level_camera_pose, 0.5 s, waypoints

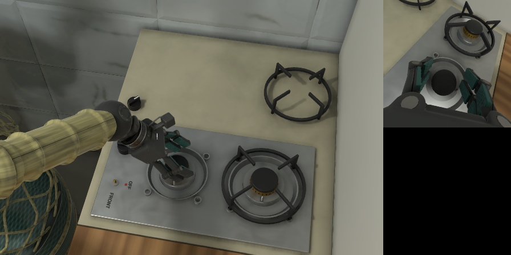R -30 1086 637, 61 79 5, 9 0 -100, 72. Camera 1156, 0 83 56, 100 0 0
R492771409561579505509500400072

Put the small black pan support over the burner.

R493766410561579506510500400072
